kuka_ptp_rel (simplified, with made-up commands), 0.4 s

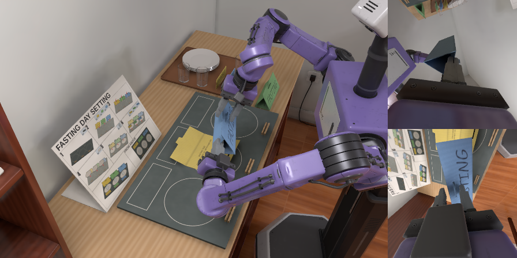R joints 119 7 94 86 61 116 -48, 460 78 346, 34 3 -94, -94 0 -34, 34. L joints 150 31 -3 106 89 -99 -135, 475 167 303, 1 -100 -3, 87 -1 49, 0. Torso joints 716. Base. Camera 464 930 1094, 8 -72 -69, -99 -11 0

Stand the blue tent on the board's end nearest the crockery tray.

R: PTP_REL {A1 0.06, A2 -0.06, A3 -0.07, A4 -0.16, A5 -0.01, A6 0.01, A7 -0.10}
R: GRIP(12.4)
L: PTP_REL {A1 0.05, A2 -0.01, A3 -0.02, A4 0.05, A5 0.00, A6 0.02, A7 -0.02}
